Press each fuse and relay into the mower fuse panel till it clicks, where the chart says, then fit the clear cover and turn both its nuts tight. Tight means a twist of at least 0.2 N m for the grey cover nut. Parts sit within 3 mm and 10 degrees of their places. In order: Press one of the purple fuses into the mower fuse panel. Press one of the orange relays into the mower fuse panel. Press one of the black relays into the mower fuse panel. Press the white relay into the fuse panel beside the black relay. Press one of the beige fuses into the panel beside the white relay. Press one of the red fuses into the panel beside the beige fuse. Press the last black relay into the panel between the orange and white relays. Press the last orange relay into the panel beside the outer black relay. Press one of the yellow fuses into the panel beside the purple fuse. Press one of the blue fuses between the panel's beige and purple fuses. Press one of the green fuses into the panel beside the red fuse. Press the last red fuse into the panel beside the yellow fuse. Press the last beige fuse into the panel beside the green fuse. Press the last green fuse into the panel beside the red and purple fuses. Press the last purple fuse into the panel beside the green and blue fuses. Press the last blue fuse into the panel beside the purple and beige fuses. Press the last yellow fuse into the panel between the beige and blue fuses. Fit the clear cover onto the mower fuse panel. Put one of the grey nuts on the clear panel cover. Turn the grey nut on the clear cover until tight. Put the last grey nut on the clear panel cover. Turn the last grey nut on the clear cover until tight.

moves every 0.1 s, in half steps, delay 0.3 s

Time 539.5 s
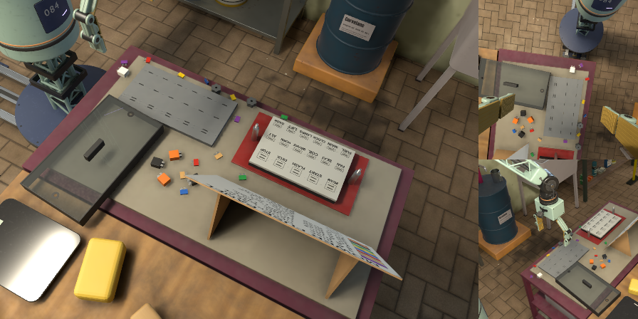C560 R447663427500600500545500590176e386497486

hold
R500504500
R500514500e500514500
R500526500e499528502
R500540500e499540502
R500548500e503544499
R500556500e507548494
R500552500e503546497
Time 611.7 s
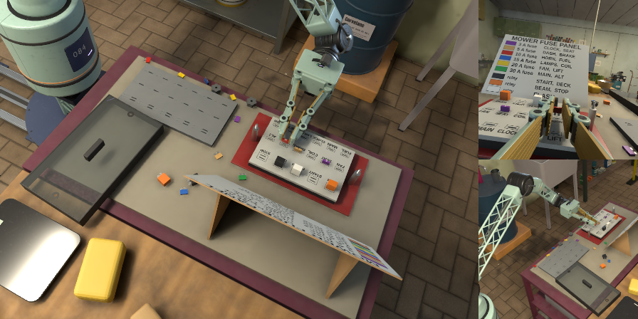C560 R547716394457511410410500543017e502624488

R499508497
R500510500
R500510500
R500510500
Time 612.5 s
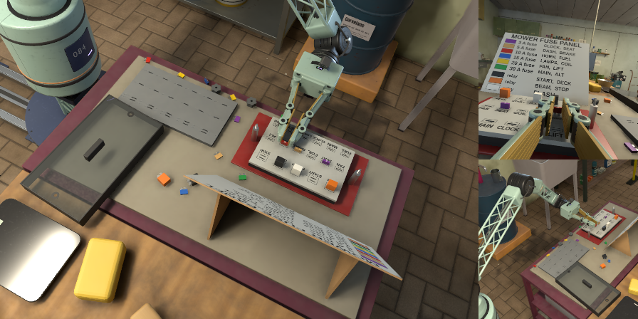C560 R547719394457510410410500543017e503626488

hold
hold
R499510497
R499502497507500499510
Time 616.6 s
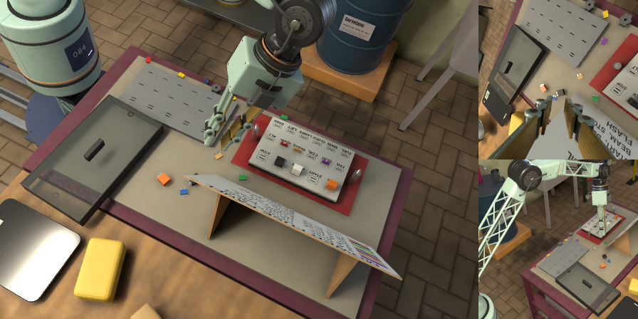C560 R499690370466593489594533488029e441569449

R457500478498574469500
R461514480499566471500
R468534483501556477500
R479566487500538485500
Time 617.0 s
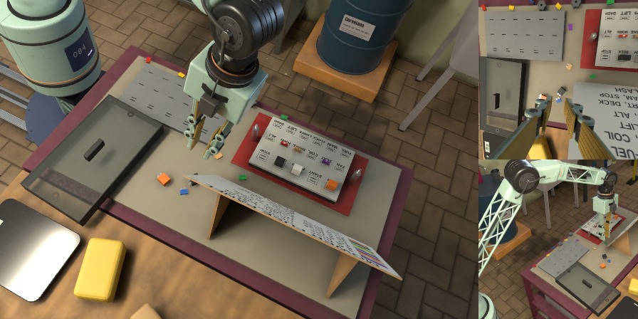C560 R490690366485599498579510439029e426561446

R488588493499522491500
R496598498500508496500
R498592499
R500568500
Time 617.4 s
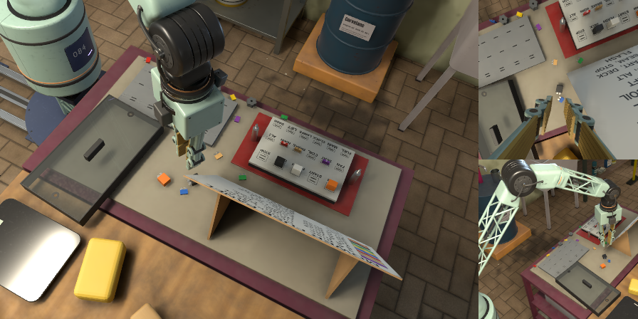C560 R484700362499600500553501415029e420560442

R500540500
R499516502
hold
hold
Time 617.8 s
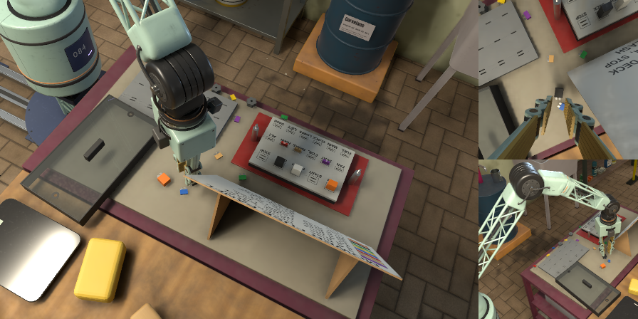C560 R484716362500600501551500414029e423565438

hold
R500506500
R502514501500502500500
R502524501
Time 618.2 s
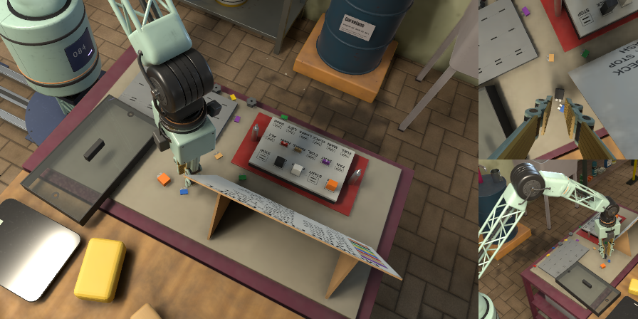C560 R484717363500600500552500414029e423565438

R502528501
R500524500
R500518500
R500510500
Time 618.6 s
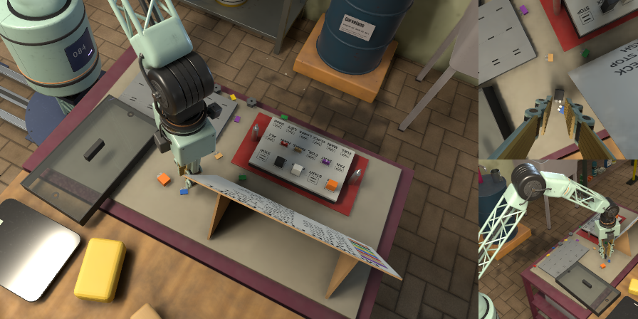C560 R484721363500600500551500414029e424567436

hold
hold
R500500500500500500488
hold
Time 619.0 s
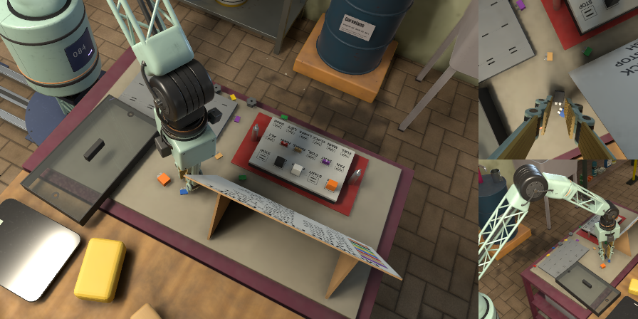C560 R484724363500600500551500414029e425568435

hold
hold
hold
hold
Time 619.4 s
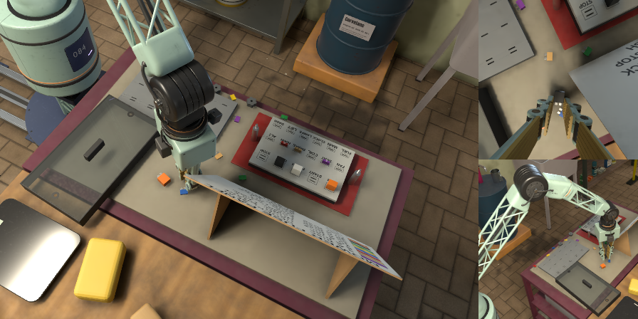C560 R484724363500600500551500414022e425568435

R495496502
R489494506
R478494513
R472498517
R475502514
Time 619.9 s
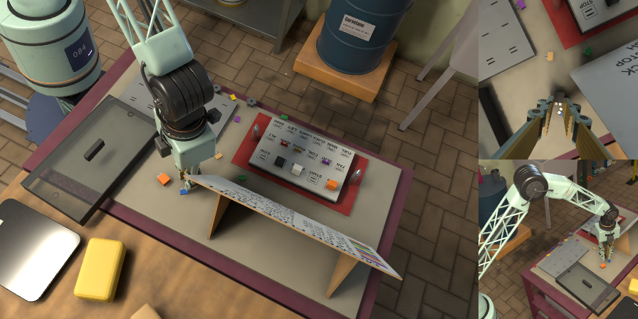C560 R483724363500600500551500414021e424567436

R486504507
R494504504501500503500
R499502502501500503510
R502500501499500502507
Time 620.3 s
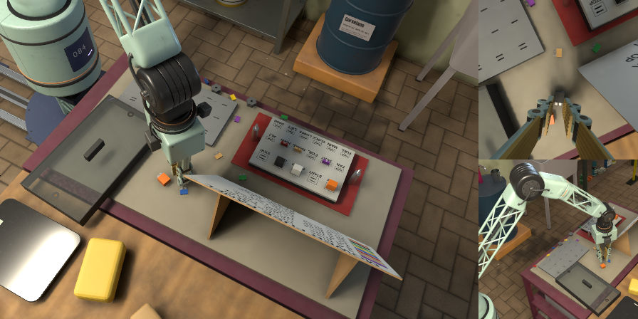C560 R479724366501600500551499414021e421564438

R500500500500500500500
R500500500
R500498500500500500500
R502494501499500502500
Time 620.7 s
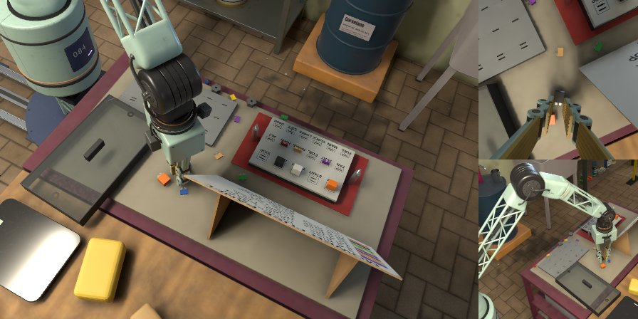C560 R479724366500600500551500414029e422565438

R505484504499500508500
R514476508494498521500
R523476513488498536500
R529482518478498545500
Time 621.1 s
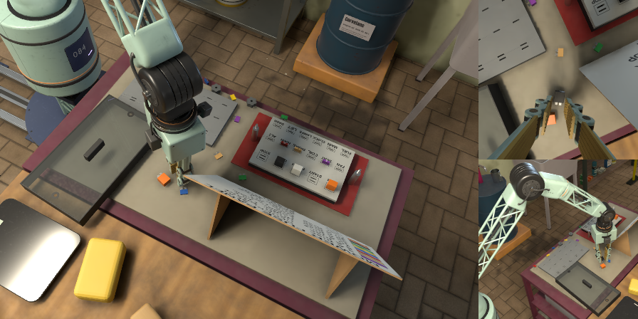C560 R479722366498600500551501414028e422564438

R532492517469500546500
R524500514470500536500
R515506506478500521500
R504504502
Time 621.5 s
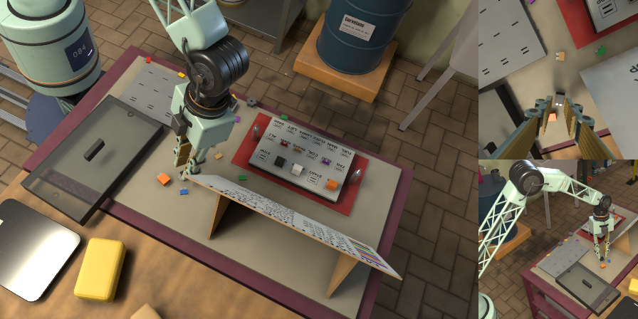C560 R484719369473595487551503414029e437569445

hold
R500500500
hold
hold
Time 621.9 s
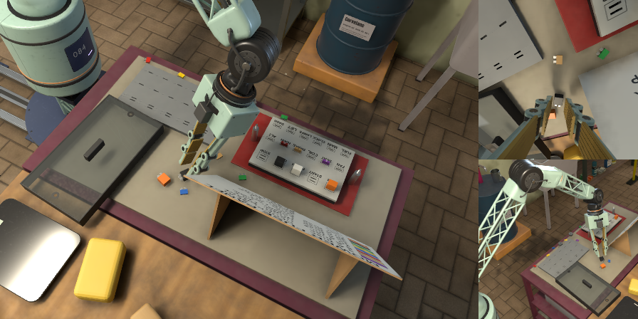C560 R486719370464591479551500414029e444572448

R500506500
R500514500
R500524500499500502500
R500528500
R502526501
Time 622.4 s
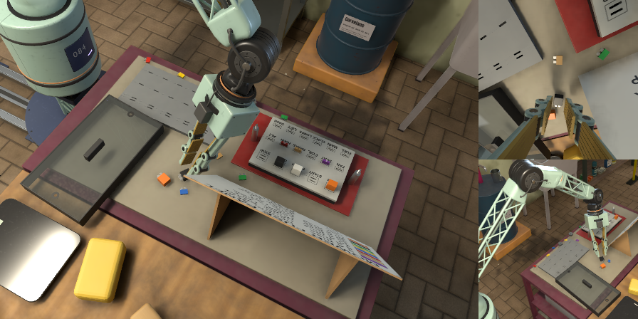C560 R486721370464591479551500414029e444572448

R500518500
hold
hold
R500502500501500498471
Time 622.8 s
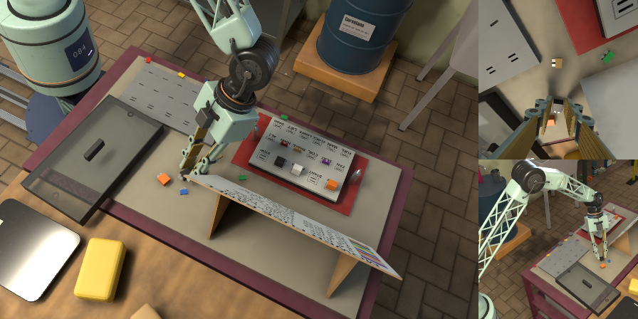C560 R486726370463590478551500414029e446575447

hold
hold
hold
hold
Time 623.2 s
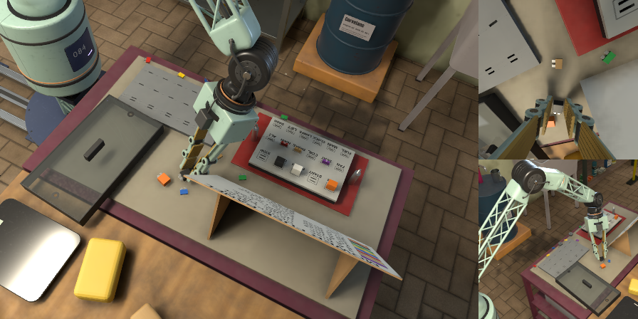C560 R486726370464591479551500414022e446575447

hold
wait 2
R500488500
R500468500
R500436500
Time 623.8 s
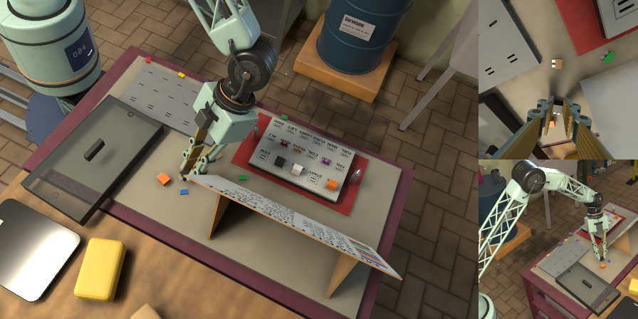C560 R486726370464591479551500414021e446575447

R501412498499500502500
R503396499501496503500
R511396500502490505500
R521414502506476511500
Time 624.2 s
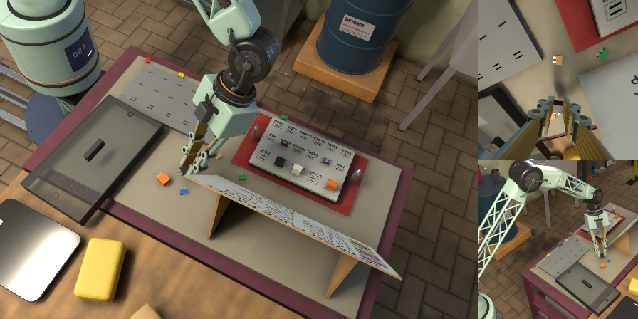C560 R486714370464591478551499414021e442570450

R534440501510460519500
R546470499514442525500
R555486498514432529500
R559494498515428532500
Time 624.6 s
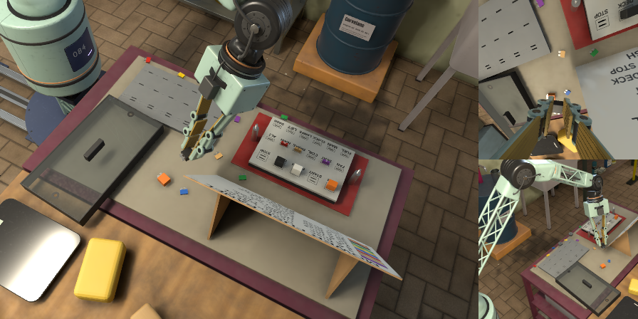C560 R490696370463590476564506424021e440565455

R560496501515426532500
R560496501516428535500
R560494501516428535500
R561496499517430537500
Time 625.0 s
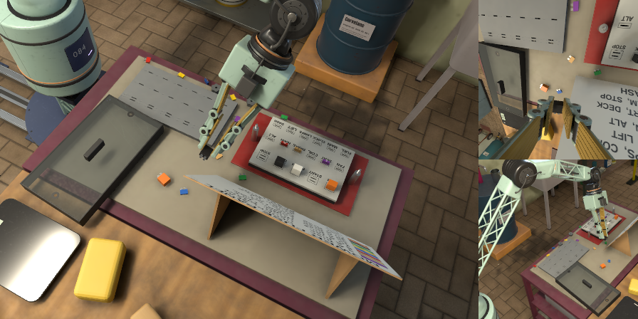C560 R501694370458585467589530465021e449571457

R558494500517432539500
R560494501517432539500
R560492501518432542500
R560494501517434544500
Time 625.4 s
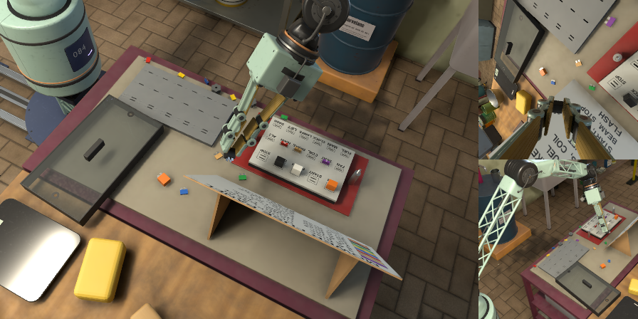C560 R513693370456579457582555515021e459577461

R561494499518436546500
R560494501517436548500
R561494499516438550500
R562494501516440552500
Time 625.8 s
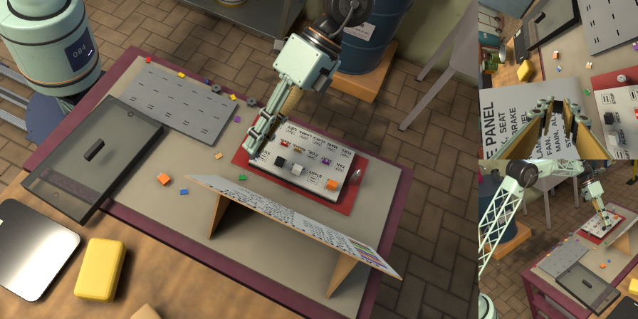C560 R526691370455572447545570556021e468584464

R563494500516440552500
R561494499515442554500
R561492499514444555500
R565494500513446557500
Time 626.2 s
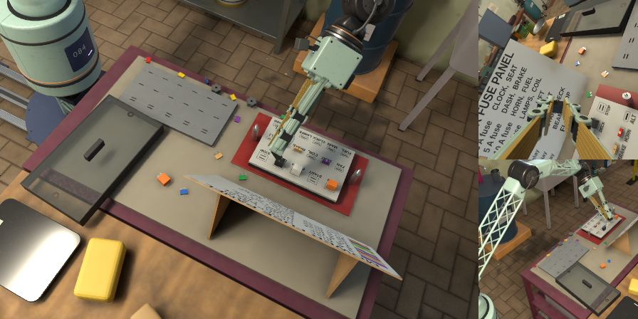C560 R538690370455564438492567574021e476593467

R565494500513446559500
R563494500512448561500
R561496499512452561500
R556512501510458556500
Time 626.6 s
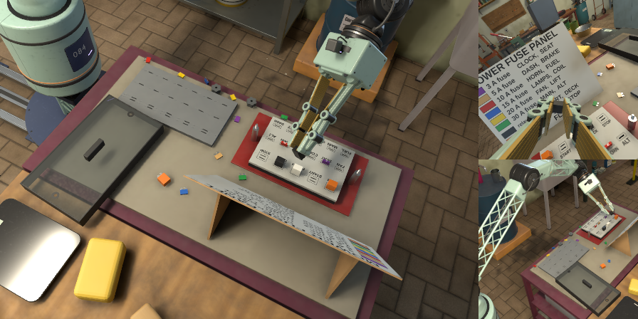C560 R551688370457554428441543568021e485602471

R546534499507466546500
R531566498502476531500
R518590499501486518500
R506598500
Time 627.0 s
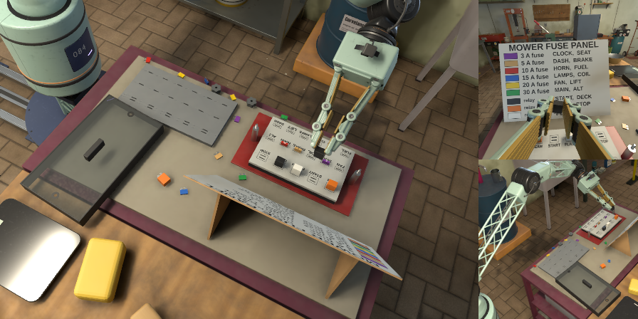C560 R562689370459546421415511551021e490610473

R502592501501496503500
R500564500
R498540499
R498516499
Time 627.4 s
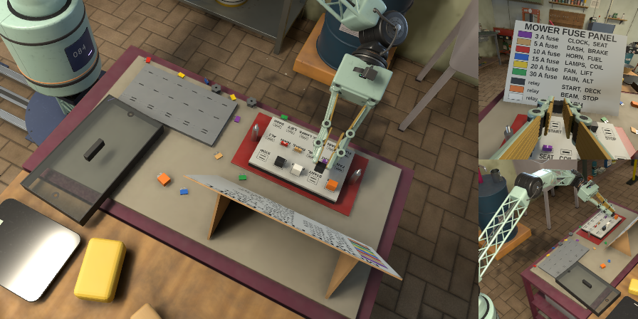C560 R565709370460541418410500543021e497624473

hold
R500500500
hold
hold
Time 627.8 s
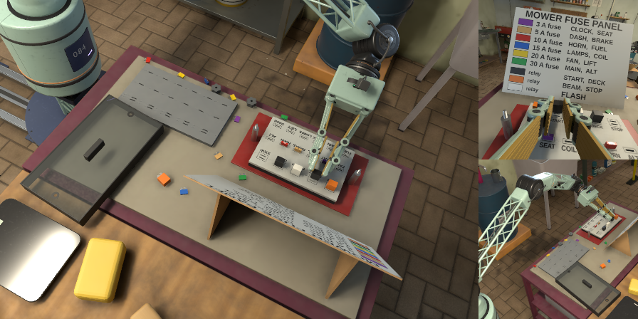C560 R565714369461542418410500543021e498626473

hold
R498502499
R496504498
R499508497
R501508498
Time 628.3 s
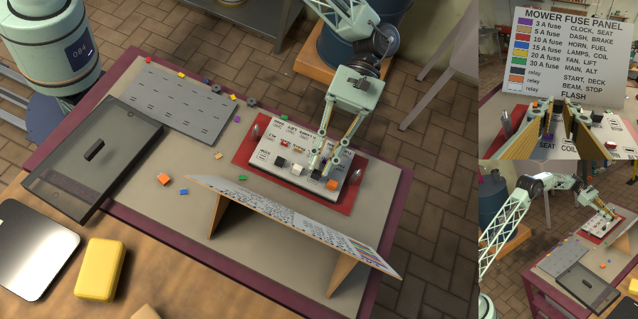C560 R565714369461542418410500543021e498625473

R500510500
R500510500
R500516500
R500522500
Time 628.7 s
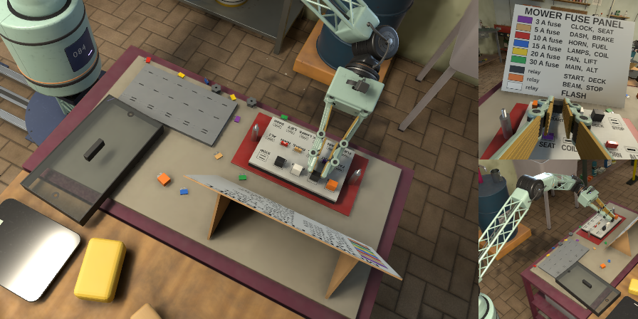C560 R565716369461542418410500543021e498626472

R500526500
R500526500
R500526500
hold
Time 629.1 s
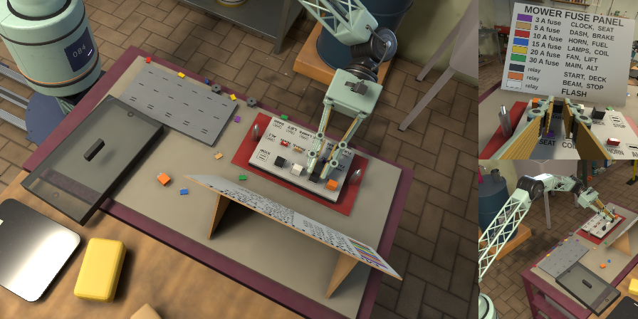C560 R565717369461541418410500543021e499628472

hold
R499512497
R499502497505500498510
R499500497505500498508
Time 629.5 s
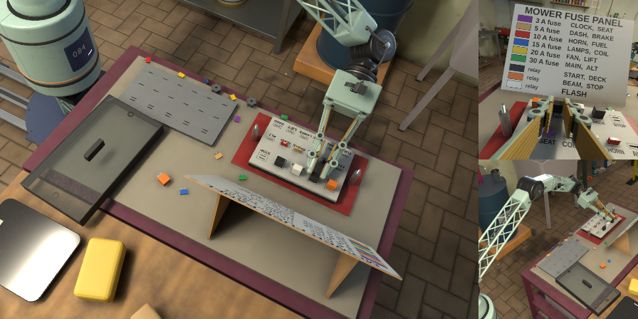C560 R565718369461540417410500543021e499629473

R500500500503500499500
hold
R500496500
R500484500
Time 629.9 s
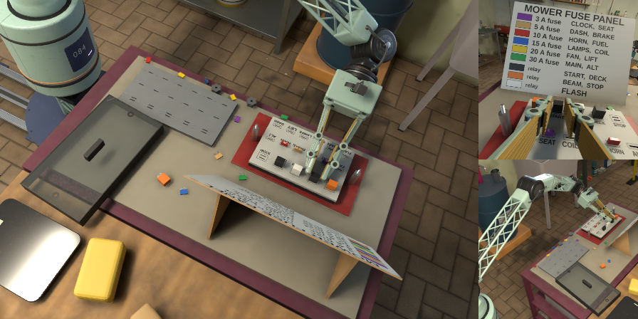C560 R565718369461542418410500543029e499627472

R500466500
R500434500
R498408499501502498500
R496392500500504494500
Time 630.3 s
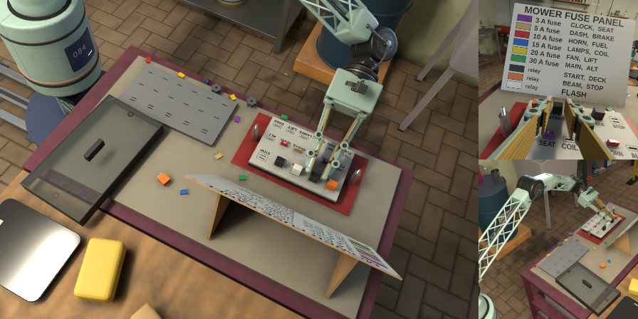C560 R565714369461542418410500543029e498625473

R489398500498508488500
R476422497495518474500
R463452496494530461500
R450478495493540448500
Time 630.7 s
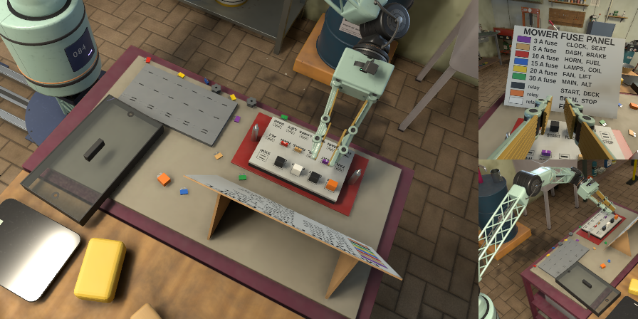C560 R564694369461544419411504545029e493614474

R443496496490548440500
R439502495489554437500
R441504496490556440500
R441504496490558440500
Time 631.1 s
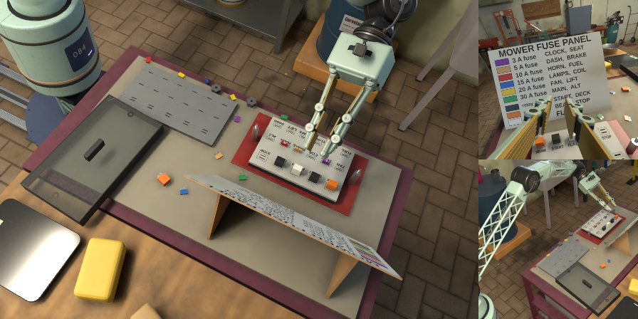C560 R554688368458553426432536564029e486604471

R439504495489560442500
R443504496490562444500
R443502496489564446500
R443502496489566448500
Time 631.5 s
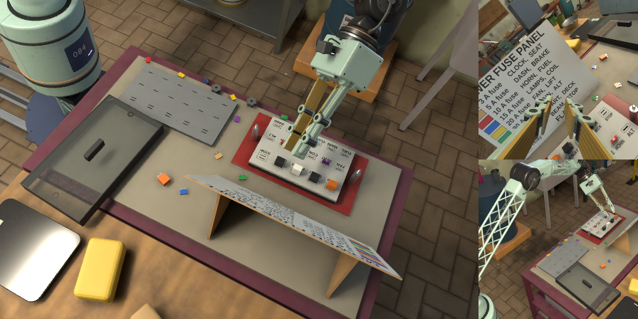C560 R542689368457565437483562576029e477594466

R443502496489566452500
R444504495488568454500
R444504495488570454500
R444502495489572457500
